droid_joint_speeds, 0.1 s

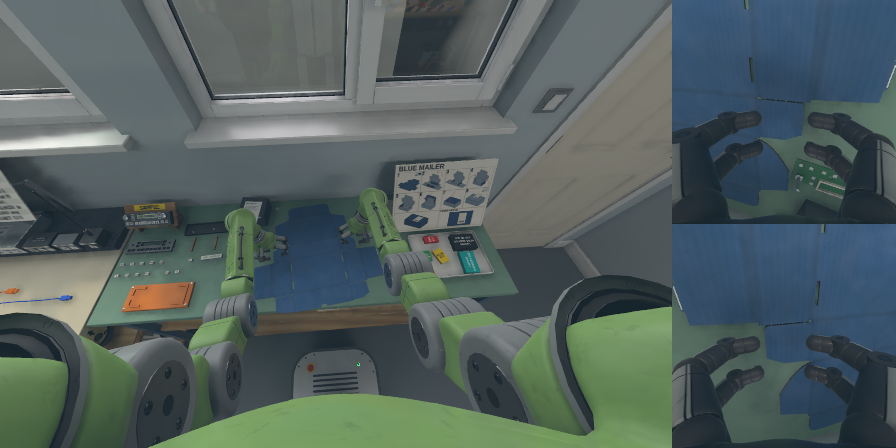R joints -4 24 20 37 44 -99 -66, 577 -102 34, -4 24 -97, -13 96 24, 45, tips 18 -31 131, 18 30 130, -18 30 131, -18 -30 131. L joints 9 8 25 56 48 -107 -58, 533 212 34, 3 -23 -97, -13 96 -23, 45, tips 18 31 131, 18 -30 131, -18 -30 131, -18 30 131. Torso joints 828. Base. Camera 105 -4 863, 56 -4 -83, -6 -100 0

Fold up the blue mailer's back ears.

[-0.01, 0.01, -0.02, -0.01, -0.01, 0.03, -0.01, 0.64, 0.000, 0.000, 0.000, 0.000, 0.000, 0.000, 0.000, 0.000, 0.000, 0.000, 0.000, 0.000, 0.01, -0.01, -0.01, 0.00, -0.01, 0.03, -0.02, 0.64, 0.000, 0.000, 0.000, 0.000, 0.000, 0.000, 0.000, 0.000, 0.000, 0.000, 0.000, 0.000, 0.000, 0.000, 0.000, 0.00]
